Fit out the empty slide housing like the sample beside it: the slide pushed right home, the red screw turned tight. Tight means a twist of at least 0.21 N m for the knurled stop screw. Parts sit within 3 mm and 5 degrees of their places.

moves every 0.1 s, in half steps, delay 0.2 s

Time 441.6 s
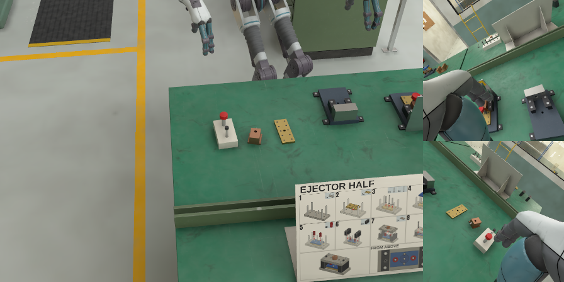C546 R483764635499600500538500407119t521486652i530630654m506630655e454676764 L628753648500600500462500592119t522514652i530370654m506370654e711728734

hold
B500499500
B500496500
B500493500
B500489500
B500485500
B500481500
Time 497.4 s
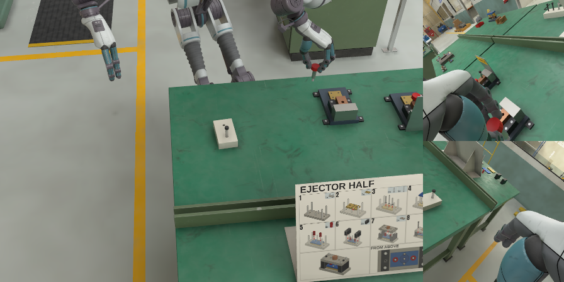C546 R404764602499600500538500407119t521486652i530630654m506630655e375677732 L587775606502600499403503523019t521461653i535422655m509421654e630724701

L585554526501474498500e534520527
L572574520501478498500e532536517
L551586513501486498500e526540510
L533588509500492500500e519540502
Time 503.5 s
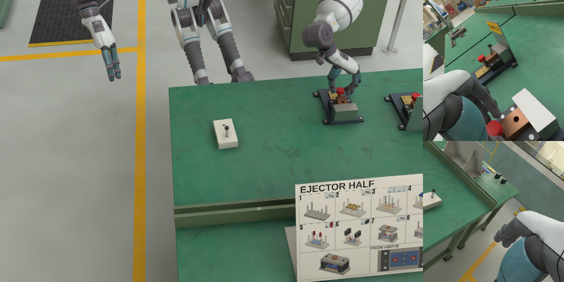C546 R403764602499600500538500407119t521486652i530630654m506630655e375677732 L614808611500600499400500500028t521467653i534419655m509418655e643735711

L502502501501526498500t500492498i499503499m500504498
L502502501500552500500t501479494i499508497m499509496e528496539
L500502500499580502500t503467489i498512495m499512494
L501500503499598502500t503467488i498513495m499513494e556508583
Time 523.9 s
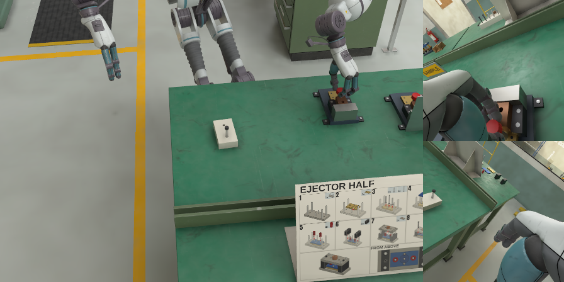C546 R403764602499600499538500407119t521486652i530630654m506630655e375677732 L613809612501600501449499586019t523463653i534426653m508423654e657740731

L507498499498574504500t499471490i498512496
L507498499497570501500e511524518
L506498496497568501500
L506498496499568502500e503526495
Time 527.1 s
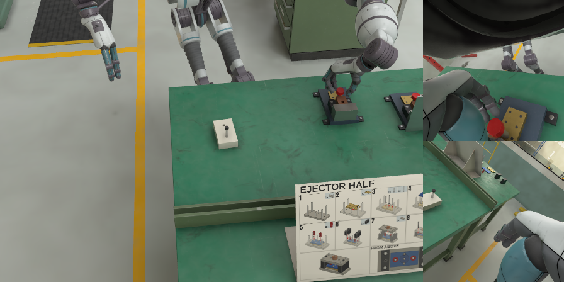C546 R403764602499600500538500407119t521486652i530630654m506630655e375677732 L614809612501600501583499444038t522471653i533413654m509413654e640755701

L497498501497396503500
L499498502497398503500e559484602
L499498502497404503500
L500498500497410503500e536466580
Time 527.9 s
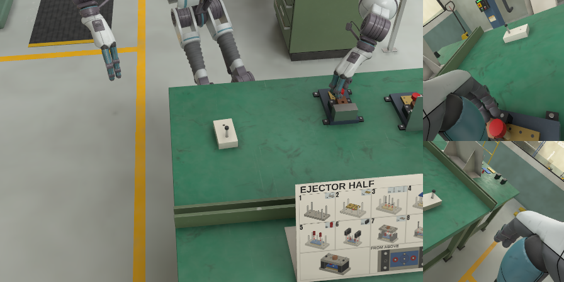C546 R404764602499600500538500407119t521486652i530630654m506630655e375677732 L614809612500600501563499578038t522471653i533413654m509413654e661747736

L499498502498436499500
L499500502498438499500e496472509
L497502501498436499500e501506498
L500502500501432498500e504534486
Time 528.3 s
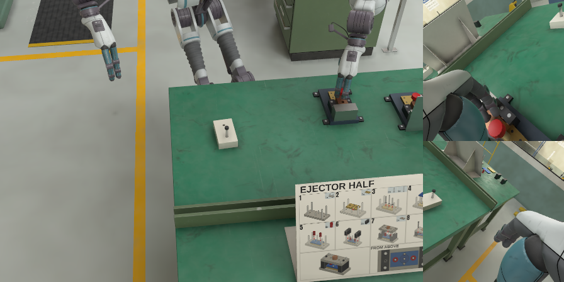C546 R404764602499600500538500407119t521486652i530630654m506630655e375677732 L614809612500600501519500598038t522471653i533413654m509413654e661736742

L501500498501428498500e499536473
L501500498501420498500
L498500499499412497500e471482443
L496498498499404497500
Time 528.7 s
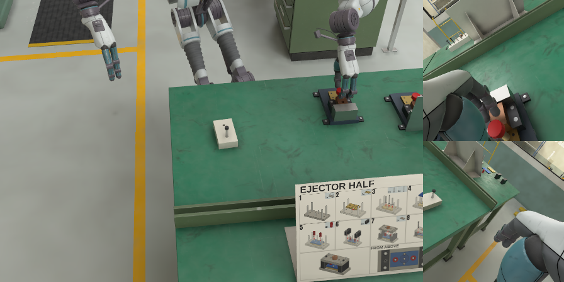C546 R404764602499600500538500407119t521486652i530630654m506630655e375677732 L614809612499600501469499595038t522471653i533413654m509413654e661740739

L498500499501400498500e448476412
L501502498503396497500
L501500498503396497500t500501500e434484404
L498500499502414496500t500497500i500503500m500504500
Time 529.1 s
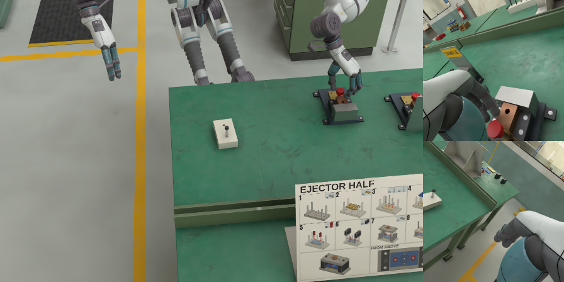C546 R403764602499600500538500407119t521486652i530630654m506630655e375677732 L614809612498600499415499552038t522471653i533413654m509413654e654737726

L497502501502442496500t500494500i500507500m500507500
L499504502503468497500t500490500i500510500m500510500
Lt500490500i500510500m500506500
L500500500501510498500t500503500i500504500m500505500
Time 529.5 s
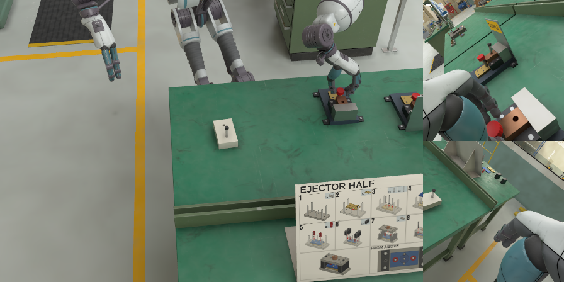C546 R403764602499600500538500407119t521486652i530630654m506630655e375677732 L614809612499600499400499500030t522468653i533418654m509418654e644736711

L503502499501528498500t500499500i500499500m500501500e513494519
L502502501500554500500t501486496i499504498m500506497
L500500500500582500500t502475493i498509497m500509496e547494570
L501500503500600500500t501474492i499510497m500510496
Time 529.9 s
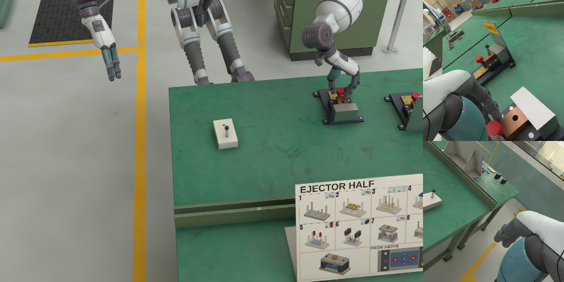C546 R404764602499600500538500407119t521486652i530630654m506630655e375677732 L614809611500600500401500512024t522467653i534423654m509422655e644736711

L504500502500604500500t501473491i499510497m499512495e558514593
L504500502499604502500t501470489i498512495m499513494
L504500502499602502500e547522585
L506498501497594503500t500471489i498511496e534512571
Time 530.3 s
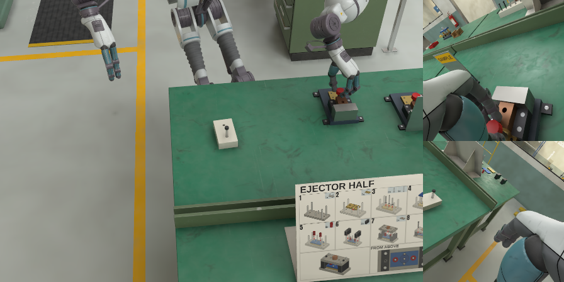C546 R403764602499600500538500407119t521486652i530630654m506630655e374677732 L613810611501600501432500574019t524464653i534426654m508423654e654737726

L506498501497582503500t499471489
L507498499497574503500
L506498496499570502500
L506498496499568502500t497472490i498513496e508528506
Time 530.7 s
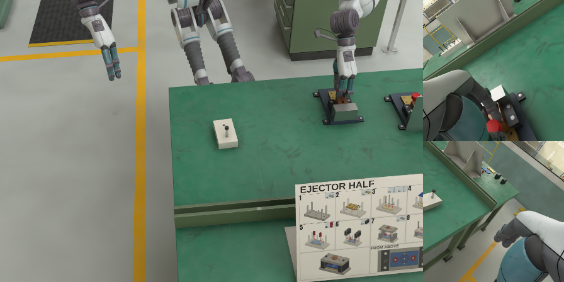C546 R403764602499600500538500407119t521486652i530630654m506630655e375677732 L613810612501600501491500600018t525463653i534425654m508423654e661740740

L506498496499568502500e508544497
L506498496499568502500e505568485
L506498496499572502500
L507498494499574502500
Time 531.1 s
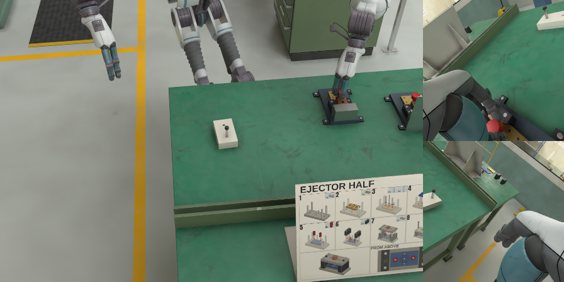C546 R403764602499600500538500407119t521486652i530630654m506630655e375676732 L613810612501600500540500591018t525463653i534426654m508424654e663747742

L507498494500580500500
L507498494500586500500t495472489e470528427
L505498494500592500500e460518415
L505498494501598498500e448512403
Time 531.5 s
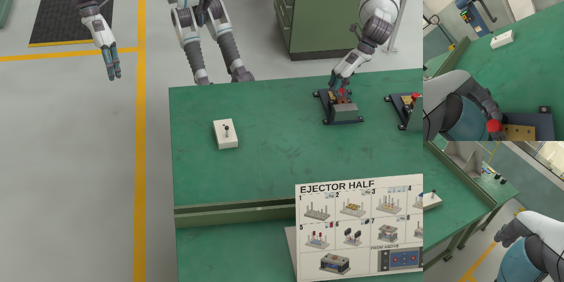C546 R403764602499600499538500407119t521486652i530630654m506630655e375677732 L614810612500600500583500556018t525463653i534425654m508423654e662759734

L503498493501604498500t500472490e436502395
L503498493501606498500e429486397
L501498494502604496500e424482397
L500498496502604496500e424480407
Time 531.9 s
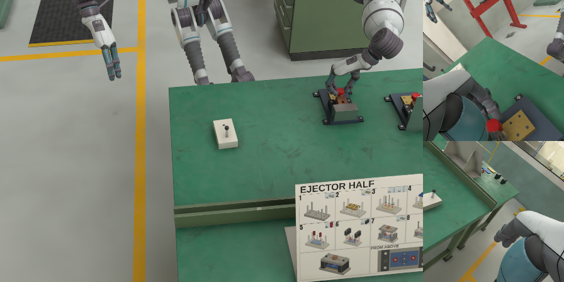C546 R404764602499600499538500407119t521486652i530630654m506630655e375677732 L614810612499600499599501486018t525462652i534424654m508422654e652762716

L500498496502590496500t499486496i498507498m500508497e434468428
L500496496502564496500t500501500i500501500m500501500e451458453
L499496497502538496500i500499500m500499500
hold
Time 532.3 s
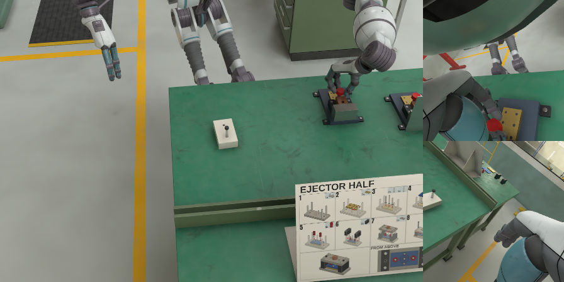C546 R404764602499600500538500407119t521486652i530630654m506630655e375677732 L614810612499600499568500427019t526462652i534424654m508422654e638758699

L501500498501504498500t499500499i500500499m500499499
Lt499501500
Lt499505500i500496500m500496500
Lt498508501i499491500m500492500
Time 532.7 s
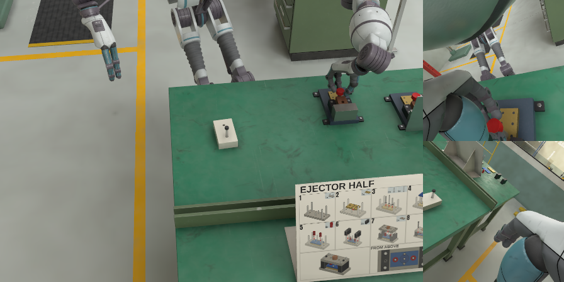C546 R404764602499600500538500407119t521486652i530630654m506630655e375677732 L614809612500600500560500420023t526463652i535421655m508420654e635755696

L500500500t497506501i499490500m501492500
Li499495500m501496500
L500500500500492500500t498501500m500500501
L500498500500478500500i500501500m500501500e511492514
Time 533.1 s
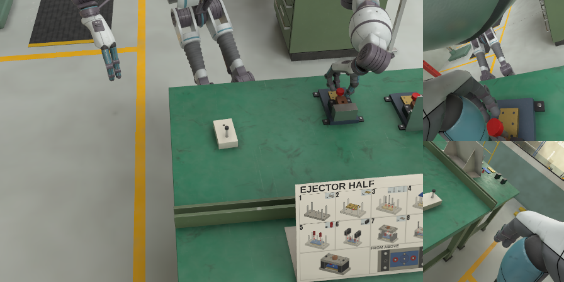C546 R404764602499600500538500407119t521486652i530630654m506630655e375677732 L614809612500600500560500420038t523470653i534412654m509412654e635755695

L502498501500452500500t499500500i500501500m500501500
L502498501499422502500
L501500503499404502500e567506575
L504498502499396502500
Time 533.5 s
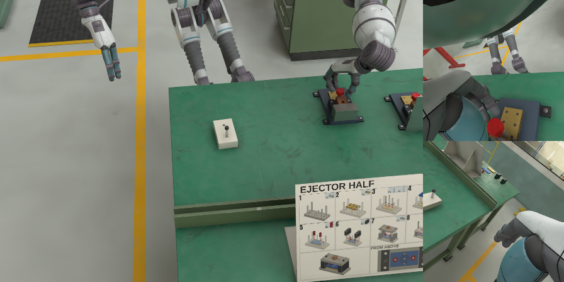C546 R403764602499600500538500407119t521486652i530630654m506630655e375677732 L614809611501600500578499437038t522471653i534412654m509413654e637754698

L502498501498394504500e572490602
L499500502497396503500
L499498502497400503500
L499498502497404503500e546478592
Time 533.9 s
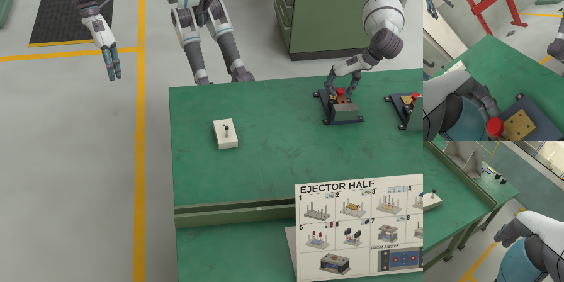C546 R404764602499600500538500407119t521486652i530630654m506630655e375677732 L614809612501600501600499498038t522471653i534413654m509413654e651754715

L500498500497410503500
L497498501497420503500e522458567
L497498501497428503500
L500500500497430501500
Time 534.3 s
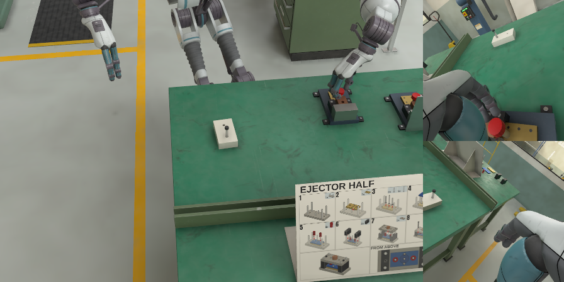C546 R404764602499600500538500407119t521486652i530630654m506630655e375678732 L614809612501600501572498569038t522471653i534413654m509413654e660749733

L500502500498434499500e495442524
L499500502498436499500
L497498501498438499500e497478507
L497500501498436499500e503518497
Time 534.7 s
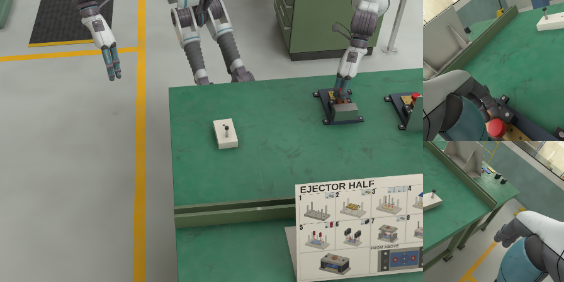C546 R404764602499600500538500407119t521486652i530630654m506630655e375677732 L614809611500600501530499595038t522471653i534413654m509413654e661738741

L500502500498432499500e504536486
L501502498498430499500e499530478
L500502500501422498500
L498498499501412498500
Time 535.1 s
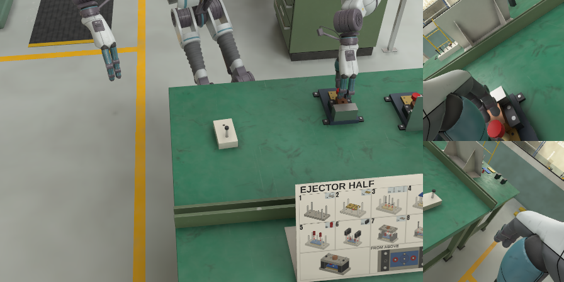C546 R404764602499600500538500407119t521486652i530630654m506630655e375677732 L614809612499600500483500598038t522471653i534413654m509413654e661739741

L498498499501402498500e458476423
L498500499502398496500
L499500497502396496500e437474403
L499500497502396496500
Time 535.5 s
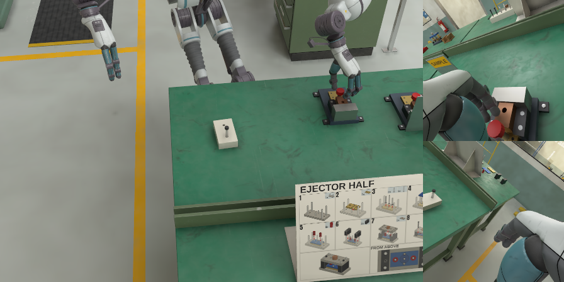C546 R404764602499600500538500407119t521486652i530630654m506630655e375677732 L614809612498600499426499567038t522471653i534413654m509413654e656738730

L500500500502414496500t500496500i500504500m500504500
L500504500503442497500t500493500i500507500m500507500e460502444
L500504500503468497500t499490500i500510500m500510500
Lt499500500i500501500m499500500
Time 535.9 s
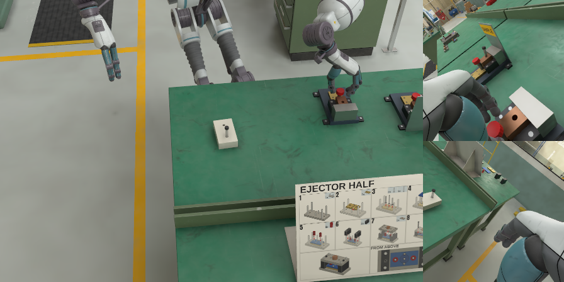C546 R403765602499600500538500407119t521486652i530630654m506630655e375677732 L614809611499600499400499507034t522469653i534415655m509415654e645736713

L500502500501510498500t501492498i499501499m500501499
L502502501500528500500t502481494i499505498m499505497
L504502502500554500500t503470490i498512496m499512495e531496543
L504500502500582500500
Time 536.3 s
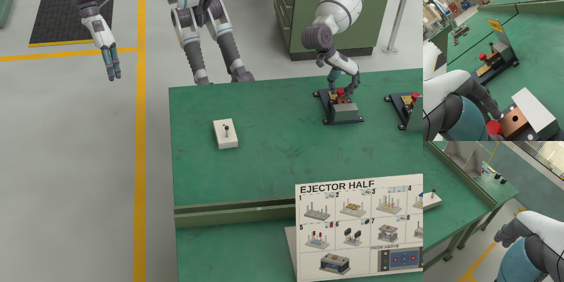C546 R403764602499600500538500407119t521486652i530630654m506630655e375677732 L614810611500600500400500503025t521465653i533420654m509419654e643736710

L505498503500600500500t502470489i499510497m500513495e558506589
L506500501500606500500
L506500501497604501500t500471489e555526591
L507500499497602501500e547520588
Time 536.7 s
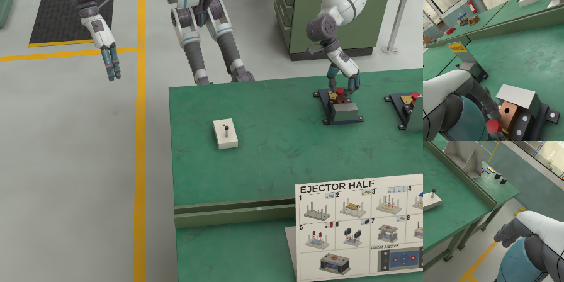C546 R403764602499600500538500407119t521486652i530630654m506630655e374677732 L613810612500600501420500560018t524462652i533424653m508422653e651736722

L507498499497594501500t499471489e533512568
L508498497497582501500
L508498497498574504500e520522538
L508498497499570502500
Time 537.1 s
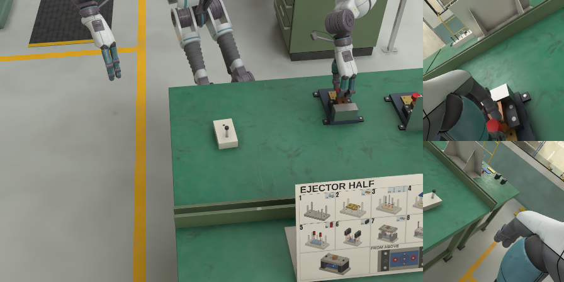C546 R403764602499600499538500407119t521486652i530630654m506630655e375677732 L613810612501600501478499597018t525462652i533424653m508422653e660739737

L509498495497568501500t497471489
L507498494497568501500e511552496
L507498494499570502500e505568485
L507498494499572502500e498568471
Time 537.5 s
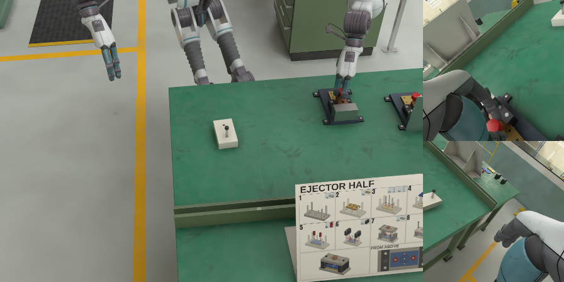C546 R403764602499600500538500407119t521486652i530630654m506630655e375677732 L613810612501600500528499596018t525462653i534424653m508422653e663745742

L507498494499574502500e490548460
L505498494500580500500t495471489e480536447
L506498492500588500500e470528431
L503498493500594500500e459522413
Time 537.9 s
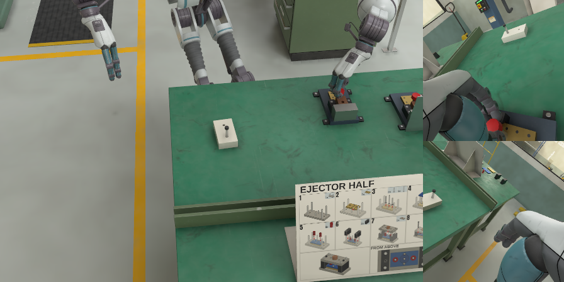C546 R404764602499600499538500407119t521486652i530630654m506630655e375677732 L614810613500600500573500568018t525461652i534424653m508422653e663757737

L503498493500600500500e448514403
L502498492501602498500t495473490e437502394
L502498492501604498500e428486394
L499498493501606498500e423482396
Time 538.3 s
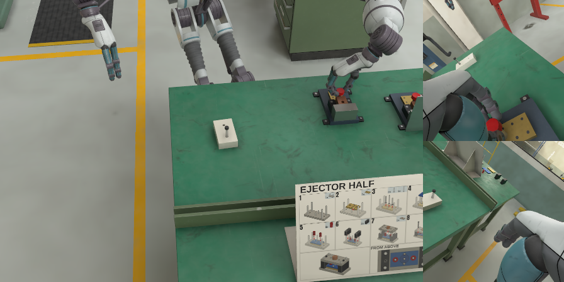C546 R404764602499600499538500407119t521486652i530630654m506630655e375677732 L614810613499600499600501506018t524460652i534423653m508421654e655762721

L498498495501606498500e424480412
L496498494502590496500t498487496i499506498m500508497e433470430
L495498496502564496500t501500500i500499500m500501500e451458453
L497498497502538496500t501500500m500499500
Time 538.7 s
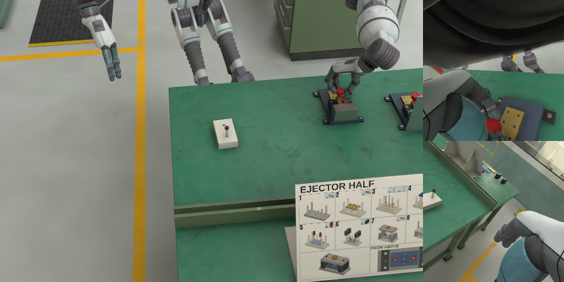C546 R404764602499600500538500407119t521486652i530630654m506630655e375677732 L615810612499600499577501436018t523460652i534423653m508420654e641760702

Lt500500499i500499500
Lt499500500i500499500m500499500
L498500499500502500500t499500500m500499500
Lt499505500i500496500m500495500
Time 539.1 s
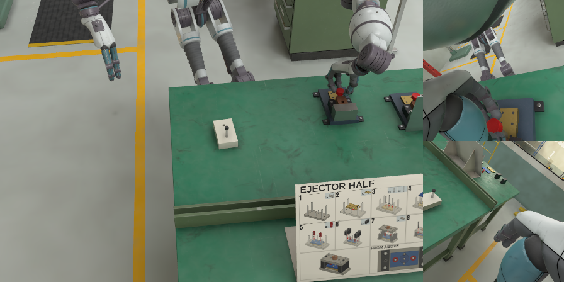C546 R403764602499600500538500407119t521486652i530630654m506630655e375677732 L614810612500600500560500420023t525463652i534421654m508419654e635755695

Lt498509500i499492500m500492500
Lt497509500i499492500m500495500
Lt498504500i500496500m500499500
L500498500500492500500i500499501
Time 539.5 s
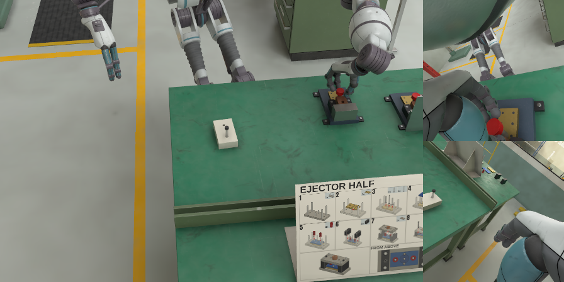C546 R403764602499600500538500407119t521486652i530630654m506630655e375677732 L614810612500600500559501419035t523469653i534415654m509412654e634755695

L499498497500476500500e510496511
L499498497498450499500
L501500498498420499500e551502552
L502500501499400502500
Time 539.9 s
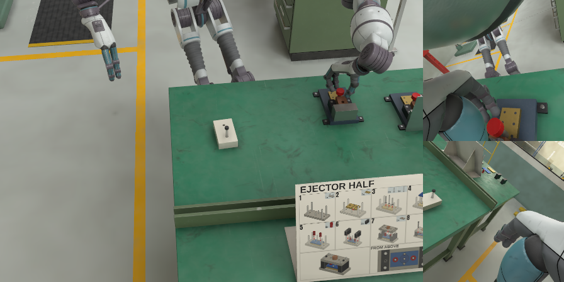C546 R404764602499600500538500407119t521486652i530630654m506630655e375677732 L614809611500600500569500427038t522471653i534412655m508413654e635755696

L504498502498394504500t500500501e574500592
L504498502498394504500
L504498502497392503500e569486609
L502500501497396503500
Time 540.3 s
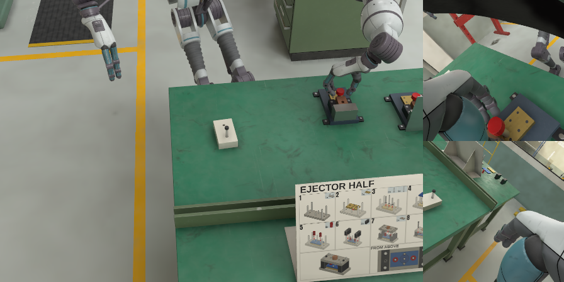C546 R404764602499600500538500407119t521486652i530630654m506630655e375677732 L614810611502600501599499490039t522471653i533412655m508413654e647755710

L502496501497404503500e545470593
L501502503497414503500t500497500i500503500m501501501
L501500503497434503500t500497499i500501499m501500500
L502500505497456503500t500491498i500504499m500503499e512474541
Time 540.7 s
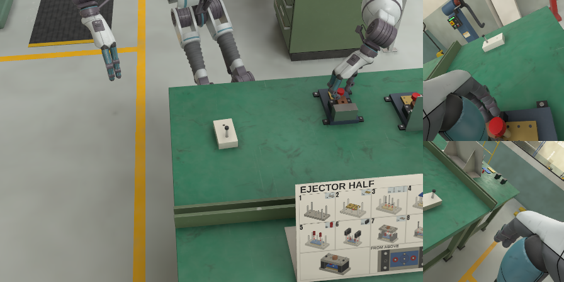C546 R404764602499600500538500407119t521486652i530630654m506630655e374677732 L615810611501600502581498559038t522471654i533413655m509413654e659750730

L502502505497478501500t500498500i500502500m500502500
Lt500497501i500505501m500505501
Lt500495501i500507501m500507501
L501502498t500491500i500510500m500510500
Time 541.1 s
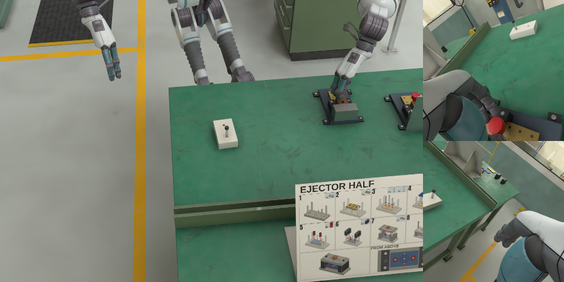C546 R404764602499600500538500407119t521486652i530630654m506630655e375677732 L615810612500600500561500579030t522466653i533416654m509415654e661745738

Lt500498500i500500499m500506500
Lt500500499m500506500
Lt501487497i499510498m500504498
Lt502476492i498517496m499508495
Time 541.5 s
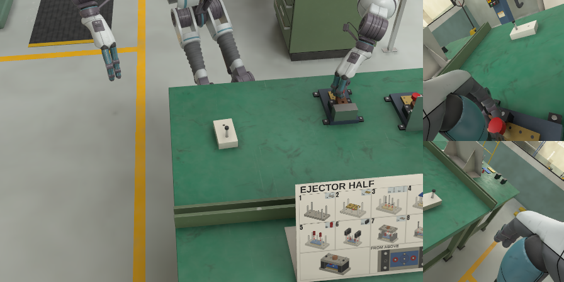C546 R404764602499600500538500407119t521486652i530630654m506630655e375677732 L615810612500600500561500579022t522464654i534419656m509424655e662745738

Lt502475492i498517496m499508495
L500500500500504500500t502474491i497517495m499508496
L500500500500516500500t503476492i497516495m500506498
L501500498500532500500
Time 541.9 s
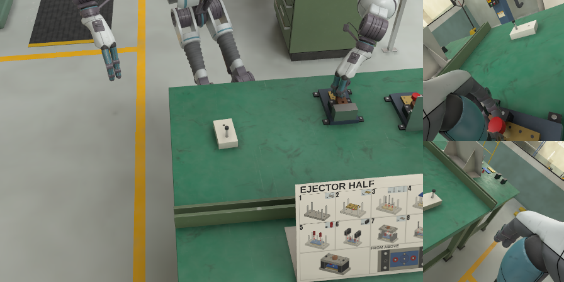C546 R404764602499600500538500407119t521486652i530630654m506630655e375677732 L615810612500600500562500579018t521462653i535420655m508427653e662745738

L501500498501548498500
L501500498501556498500t503475492i497517495m500507497e483524450
L499500497501560498500t503472490i497519494m499508496
L500500500501562498500t504469488i496521493m499509495e474518442
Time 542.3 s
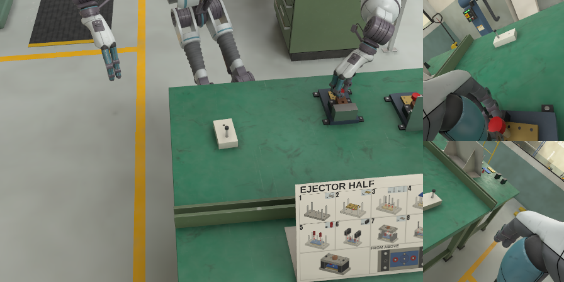C546 R404764602499600500538500407119t521486652i530630654m506630655e375677732 L615810611500600500580500560018t521461653i535420655m509427653e661750734

L500502500503564499500t504468487m499510495
L500502500503568499500t504471489m500508496e460508429
L500500500501568498500t503476492i497519494m500506498
L500500500501568498500t503473490i497521493m500507497
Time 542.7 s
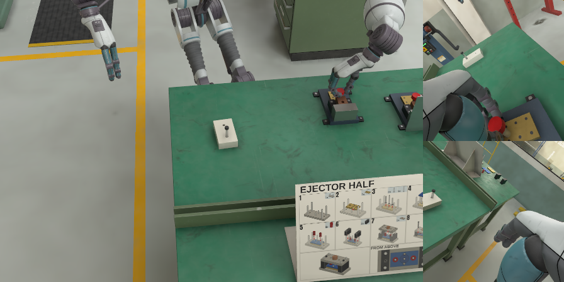C546 R404764602499600500538500407119t521486652i530630654m506630655e375677732 L615810611499600500598501518017t521460653i534419656m508427653e656754723

L499500502502568496500t503470489i497523493m500508497e451500434
L501502503502570496500t502469488i497524492m500508496
L501500503500570496500e451492444
L501502503500568496500
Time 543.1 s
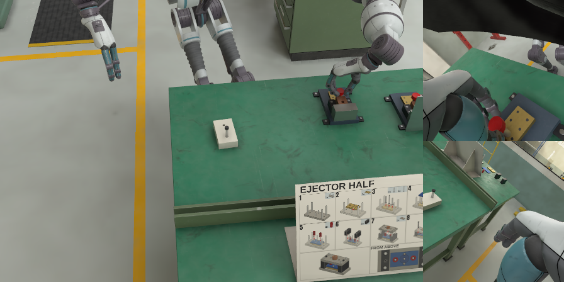C546 R403764602499600500538500407119t521486652i530630654m506630655e375677732 L614810611499600500595501468017t523460653i533418656m508428653e647756709

L501502503500568496500t502469488e455490450
L504500502502562496500e458478463
L505500503502538496500
hold
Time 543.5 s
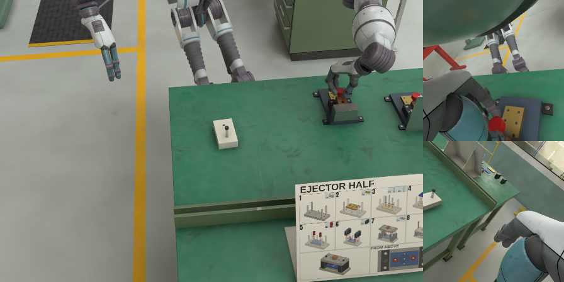C546 R403764602499600500538500407119t521486652i530630654m506630655e375677732 L613810611498600500568501427016t523460653i533418656m508429653e637755697

L507500503499504497500
hold
Lt499469488m501506497
Lt499478492i498518495m500504498
